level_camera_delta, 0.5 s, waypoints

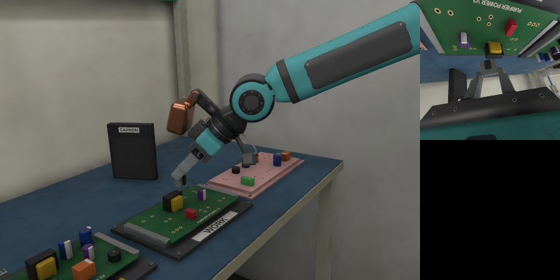R -75 285 748, -69 71 15, -22 0 -98, 35. Camera 391, -1 28 96, 100 4 0

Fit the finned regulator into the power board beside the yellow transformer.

R439512447500543501493
